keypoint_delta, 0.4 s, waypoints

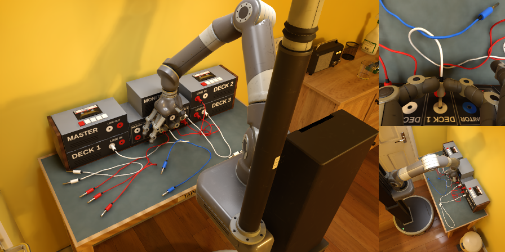R -53 912 1098, -3 100 -4, -83 -5 -56, 4, tips 0 -16 157, 30 95 176, 0 12 160, -30 95 176. Camera 996, 3 63 78, 100 -4 0

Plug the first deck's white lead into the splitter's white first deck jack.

R501501499483500515491500520t500517489i500500500m500473481r500500500
